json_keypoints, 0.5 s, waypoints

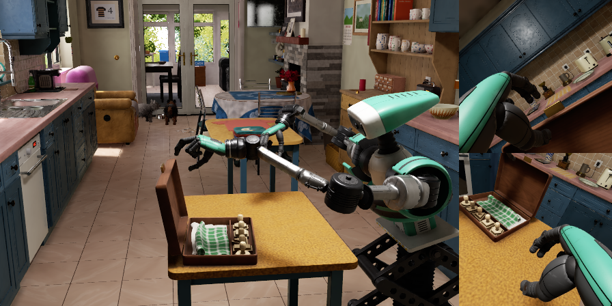R 455 -296 221, 4 39 -92, 95 27 16, 47, tips 15 16 125, 24 77 126, 6 77 125, -10 40 66, -21 39 59. L 818 41 300, 77 -8 -63, -62 6 -78, 53, tips 15 -13 125, 23 -80 126, 6 -81 125, -10 -40 66, -21 -39 60. Base. Camera 881 1632 714, -13 -96 -24, -99 13 0
{"right": {"points": [450.3, -343.0, 330.9, 423.8, -304.8, 215.3, 487.0, -287.0, 225.9], "thumb": [15.2, 15.6, 124.9], "index": [24.0, 77.0, 125.7], "middle": [6.5, 77.3, 125.1], "ring": [-10.1, 40.3, 66.0], "little": [-21.1, 38.9, 59.1]}, "left": {"points": [725.3, 50.8, 375.4, 795.5, 43.0, 271.8, 840.8, 38.3, 328.3], "thumb": [15.3, -12.9, 124.6], "index": [23.3, -80.3, 125.6], "middle": [5.9, -80.6, 125.4], "ring": [-9.9, -40.2, 66.1], "little": [-21.3, -39.0, 59.6]}, "base": [0.0, 0.0, 0.000]}

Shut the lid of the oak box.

{"right": {"points": [446.0, -354.2, 333.3, 418.9, -316.2, 217.9, 481.6, -298.0, 228.0], "thumb": [15.3, 15.7, 124.9], "index": [23.9, 77.0, 125.7], "middle": [6.5, 77.3, 125.5], "ring": [-10.1, 40.3, 65.9], "little": [-20.7, 38.9, 59.3]}, "left": {"points": [725.2, 52.4, 374.1, 796.3, 44.7, 271.2, 840.9, 40.0, 327.5], "thumb": [15.3, -12.3, 124.6], "index": [23.3, -80.7, 125.7], "middle": [6.0, -81.1, 125.0], "ring": [-9.8, -40.0, 65.2], "little": [-21.2, -38.8, 58.8]}, "base": [0.0, 0.1, 0.000]}
